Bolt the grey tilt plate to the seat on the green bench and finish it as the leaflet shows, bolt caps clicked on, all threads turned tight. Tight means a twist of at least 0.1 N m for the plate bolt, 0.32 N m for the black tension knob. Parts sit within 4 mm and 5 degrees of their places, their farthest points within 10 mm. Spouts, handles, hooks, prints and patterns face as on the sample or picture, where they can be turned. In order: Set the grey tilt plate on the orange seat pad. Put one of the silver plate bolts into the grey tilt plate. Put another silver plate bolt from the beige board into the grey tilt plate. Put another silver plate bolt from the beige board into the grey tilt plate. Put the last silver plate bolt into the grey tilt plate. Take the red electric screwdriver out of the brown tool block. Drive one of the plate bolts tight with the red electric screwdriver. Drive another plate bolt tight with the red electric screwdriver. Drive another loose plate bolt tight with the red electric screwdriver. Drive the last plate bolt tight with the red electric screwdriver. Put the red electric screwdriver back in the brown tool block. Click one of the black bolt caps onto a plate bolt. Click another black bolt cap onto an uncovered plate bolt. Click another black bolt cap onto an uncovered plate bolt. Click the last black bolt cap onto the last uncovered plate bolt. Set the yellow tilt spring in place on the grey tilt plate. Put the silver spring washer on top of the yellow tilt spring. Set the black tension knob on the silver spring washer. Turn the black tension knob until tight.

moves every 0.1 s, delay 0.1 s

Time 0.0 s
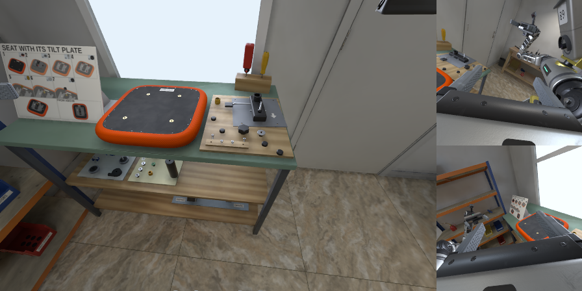C546 R513497308412507547547506588110e604551284 L431526288597507522523483404110e388580236 E500546

hold
R500497500 L500497500
R500490500e500490501 L500490500e499490500
R500482500e500482500 L500482500e500482500
R500477499e500477500 L500477500e500478500
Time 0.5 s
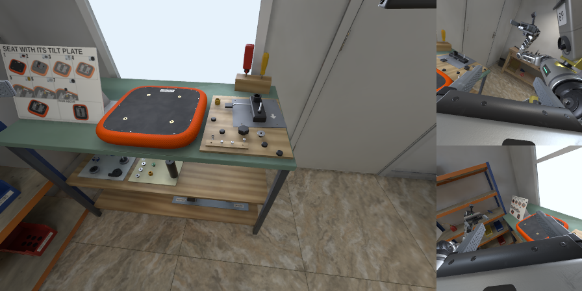C546 R513496308412507547547506588110e604550284 L431525288597507522523483404110e388580236 E500546

R500477500e500477501 L500477500e500478501
R500481500e500481499 L500481500e501480499
R500488500e501488498 L500488500e503486498
L500496500
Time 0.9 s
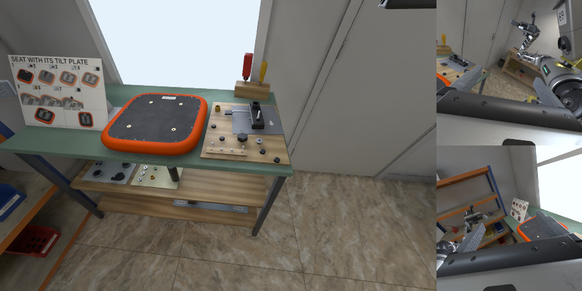C546 R513496308412507547547506588110e604551285 L431525288597507522523483404110e388581236 E500546

hold
hold
hold
hold
hold
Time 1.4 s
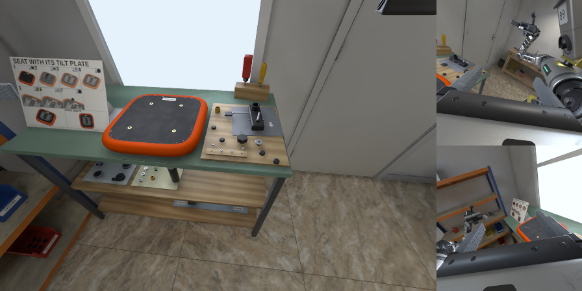C546 R513497308412507547547506588110e604551284 L431526288597507522523483404110e389580236 E500546

R499500500500499500500
R497499500501498499500
R495499500502496499500e501496500
R494499499503495499500e502496499
R493498500504494498500e501495501
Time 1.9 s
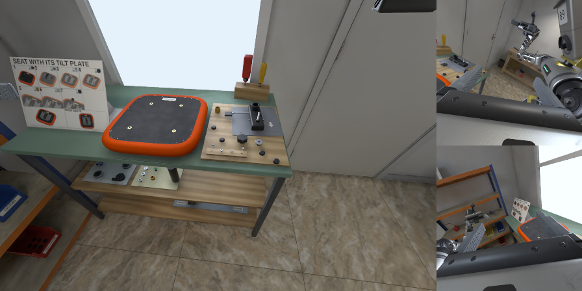C546 R512496308411507544544504590110e604550284 L431526288597507522523483404110e389580236 E500546

R491496500505493498500e501494502
R490495501506492499500e500493502
R491494502506491500500e501493501
R491493503507491500500e500491502
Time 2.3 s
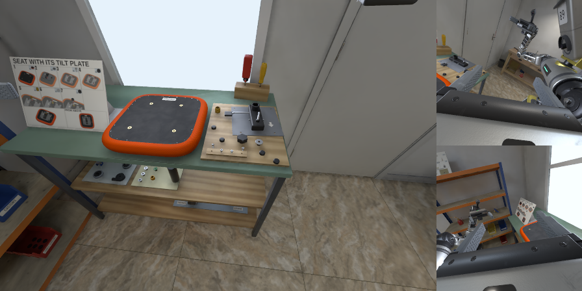C546 R507495308406506533533495594110e605547285 L431526288597507522523483404110e388580236 E500546

R490491505508491501500e502492502
R491489508508491503500e501491502
R492488512509493505500e500491502
R493486516509495507500e500490502
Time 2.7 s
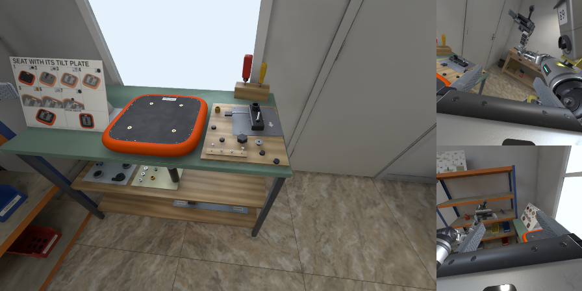C546 R504491310402501522522486597110e605544286 L431526288597507522523483404110e389580236 E500546

R495484520509496509500e500489502
R496482524509499511500e500490502
R495481527509501513500e498492504
R493481530507503516500e494493507
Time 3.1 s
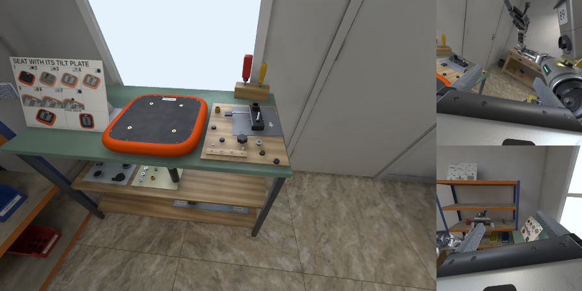C546 R501484319402486516519476595110e605539287 L431526288597507522523483404110e389580236 E500546

R490483532503506518500e489495510
R484487530498507520500e484499513
R477494526492506520500e477504517
R470505522485506517500e473508518
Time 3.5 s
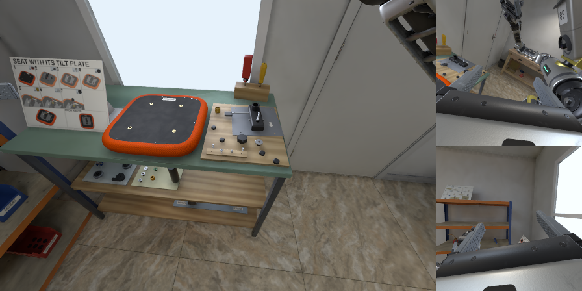C546 R496477332411460521532479592110e599537292 L431526289597507522523483404110e389581236 E500546

R463517518479505514500e469510518
R458528514474505510500e465515517
R456540513471505504500e462516515
R456554514468506497500e463514512
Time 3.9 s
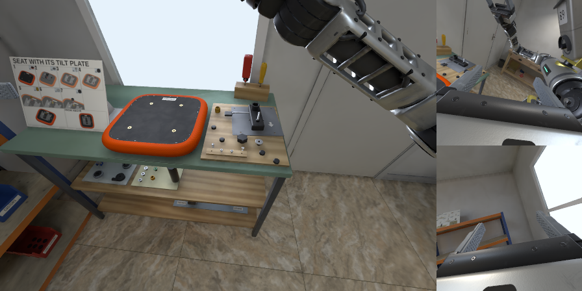C546 R478486341424454545541520589110e581543301 L431526288597507522523483404110e388580236 E500546

R460567517466508491500e463508510
R467578522465510484500e468504508
R479584526466511479500e473500506
R494586529466512477500e477496505
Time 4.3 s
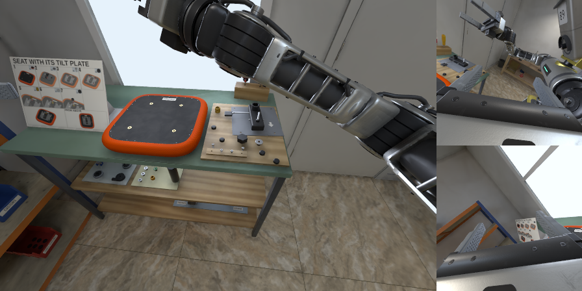C546 R463512348426490567555548568110e569546304 L431526288597507522523483404110e388580236 E500546

R509584529467513476500e483493504
R521579525468513476500e487492503
R529569518470513477500e488489503
R533560510471512479500e489489503
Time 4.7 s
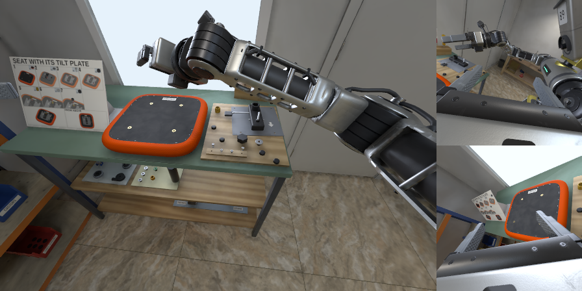C546 R465548360447548570582548530110e561544305 L431526288597507522523483404110e388580236 E500546

R534550502472510481500e489489503
R533541496473509483500e489491502
R530532491475507486500e492491501
R526524487477505488500e492492501
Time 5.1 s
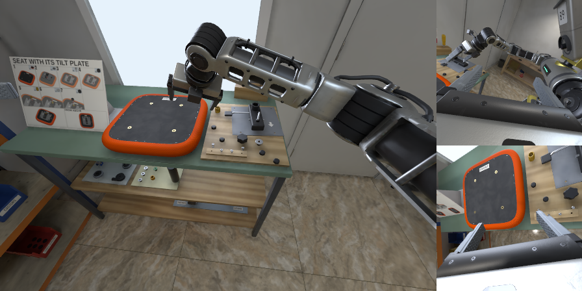C546 R480571361477585547596527499110e557540306 L431525288597507522523482404110e388580236 E500546

R523517486480504490500e493493501
R519512486482504492500e495493500
R516508488484503494500e495494500
R513505489487502495500e496494500
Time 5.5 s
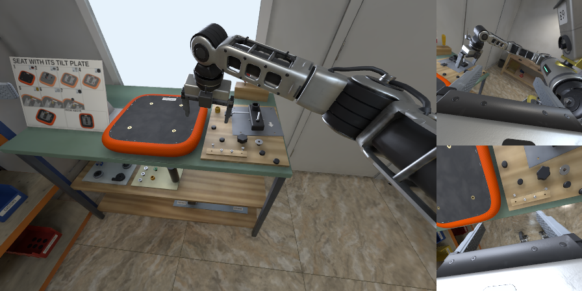C546 R490580356493598519599509487110e554537307 L431526288597507522523483404110e389580236 E500546

R510503490489502496500
R507501492492501498500
R504501495495500499500
R503500498497501499500
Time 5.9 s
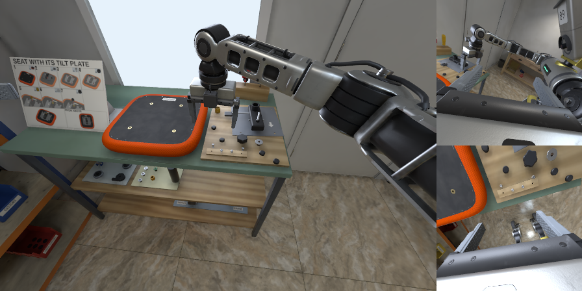C546 R495581351499600502599501484110e552535307 L431526288597507522523483404110e389580236 E500546

hold
R500500500500500500500
hold
hold
B500500501
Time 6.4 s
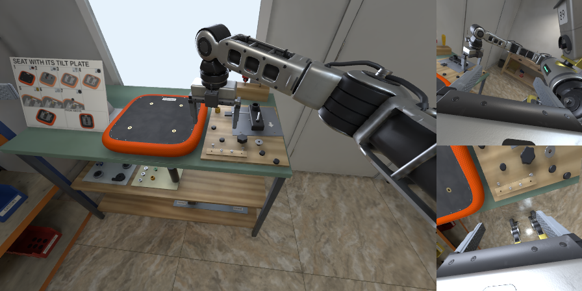C546 R495581351500600500599500483110e552535307 L431526288597507522523483404110e389580236 E500546

B500500508
B500500520
R499500500 B500500534
L499500499 B500500545
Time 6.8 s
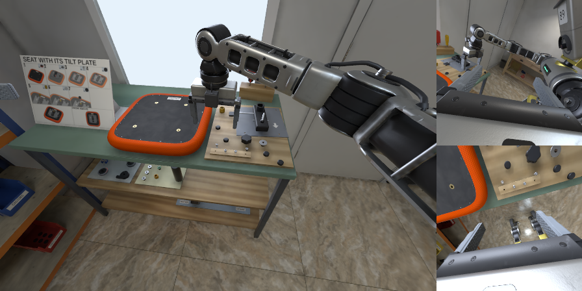C546 R495581351500600500599500483110e552535307 L431526288597507522523482404110e388580236 E500546

R498500500 B500500555
B500500563
B500500569
B500500573
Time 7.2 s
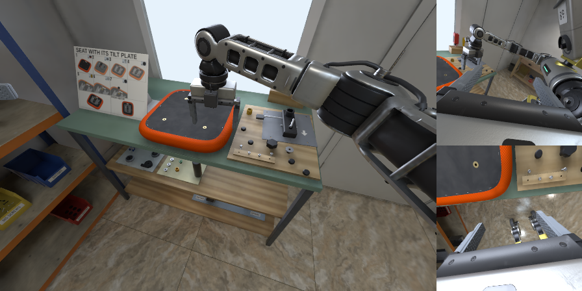C546 R495581351500600500599500483110e551535307 L431526288597507522523483404110e389580236 E500546

B500500575
L499500499 B500500575
B500500573
L500500500 B500500568
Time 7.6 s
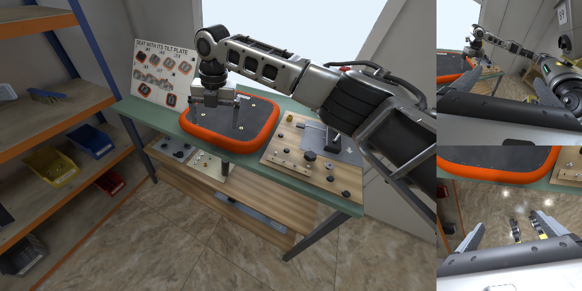C546 R495581351500600500599500483110e551535307 L431526288597507522523483404110e389581235 E500546

B500500561
B500500552
B500500542
L501500501 B500500530
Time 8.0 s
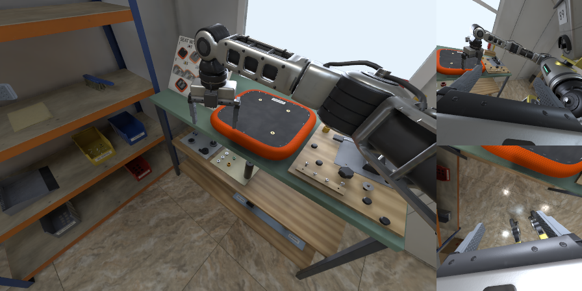C546 R495581351500600500599500483110e553535306 L431526288597507522523483404110e389581237 E500546

R501500500 B500500518
B501500507
R502500500 L501500500 B507500500
R501500500 B517500499
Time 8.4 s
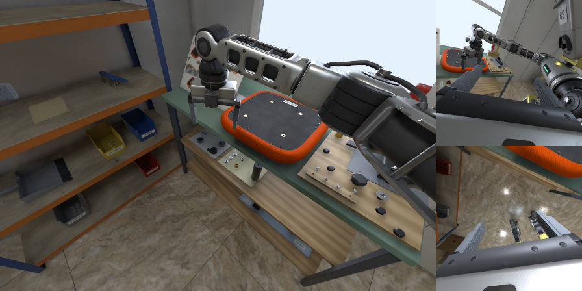C546 R495581351500600500599500483110e552535307 L431526288597507522523483404110e389581236 E500546

B529500500
B539500500
B547500500
B554500500
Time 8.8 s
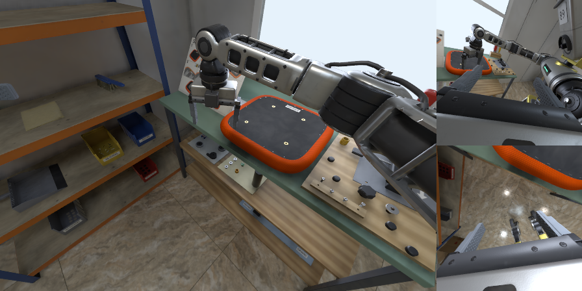C546 R495581351500600500599500483110e552535305 L431526288597507522523483404110e389581233 E500546

B560500500
B564500500
B566500500
B566500500
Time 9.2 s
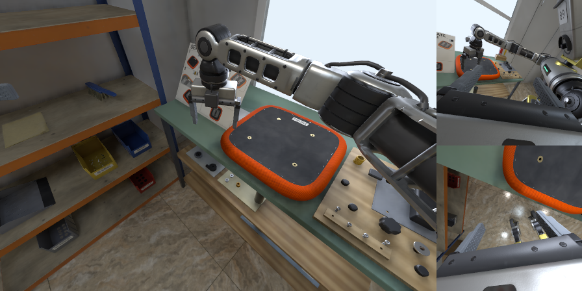C546 R495581351500600500599500483110e552535303 L431526288597507522523482404110e389581232 E500546

B564500500
B561500500
B556500500
B550500500
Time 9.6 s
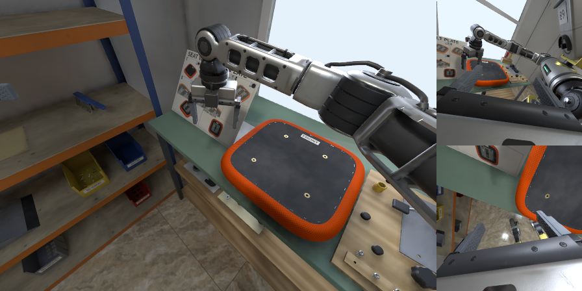C546 R495581351500600500599500483110e552535304 L431526288597507522523482404110e389581232 E500546

B542500500
B533500500
B522500500
B511500500
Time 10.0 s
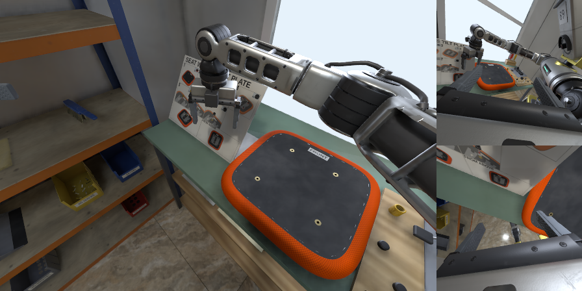C546 R495581351500600500599500483110e552535305 L431526288597507522523482404110e389580234 E500546

B503500497
B500500488
B499500474
L501500502 B500500461
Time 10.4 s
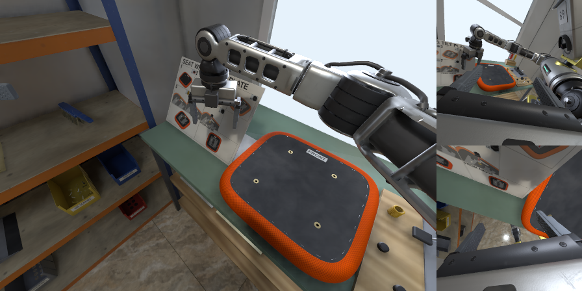C546 R495581351500600500599500483110e551535308 L431526288597507522523483404110e389581235 E500546

R502500500 B501500449
R502500500 B501500440
L501500500 B500500433
L501500500 B500500428
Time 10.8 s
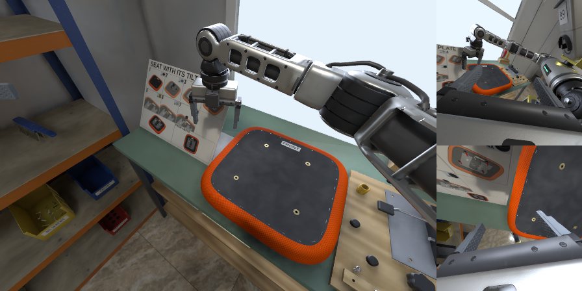C546 R496581351500600500599500483110e550535308 L431526289597507522523482404110e388580233 E500546

B500500426
B500500427
B500500431
B500500437
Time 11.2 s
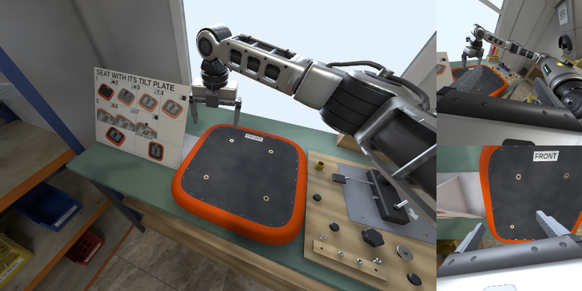C546 R496581351500600500599500483110e552536307 L431526289597507522523482404110e389580236 E500546

B500500446
B500500456
R499500500 B500500469
L499500499 B500500482
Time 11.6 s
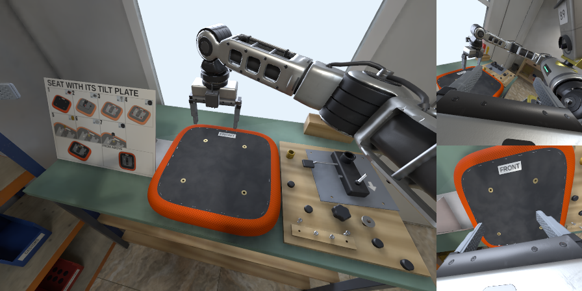C546 R496581351500600500599500483110e551536308 L431526289597507522523482404110e388580234 E500546

hold
R499500500 L499500499
hold
hold
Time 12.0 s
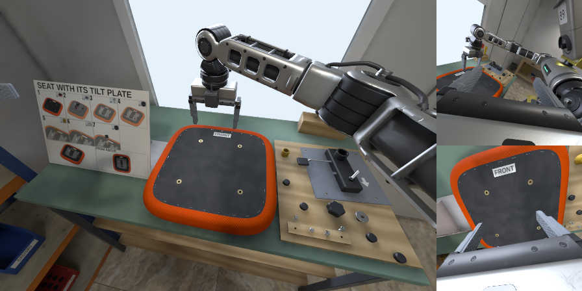C546 R495581351500600500599500483110e552536307 L431526288597507522523483404110e389580236 E500546

hold
E495501
E475505
E447511
E426515
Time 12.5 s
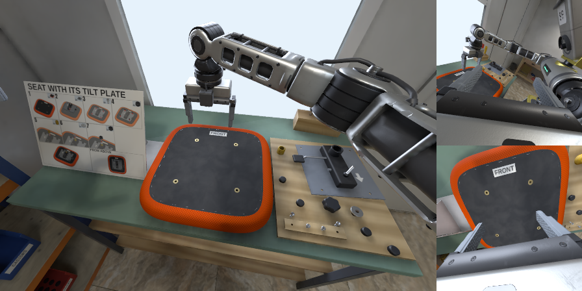C547 R489581351500600500599500488110e548535310 L428526285596507527528483406110e388580230 E497546

E424515
E445511
hold
hold
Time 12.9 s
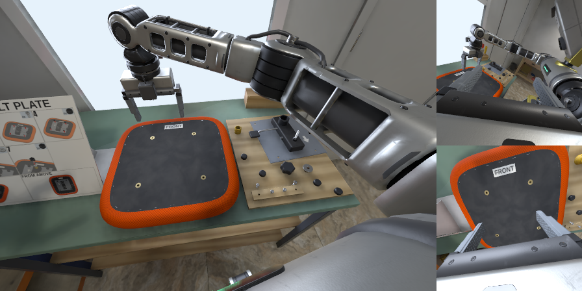C550 R455580343500600500598500517110e523534321 L415524263584507554554483418110e393579199 E480550

hold
hold
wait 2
R504492501500505500478
R510483503500512500500
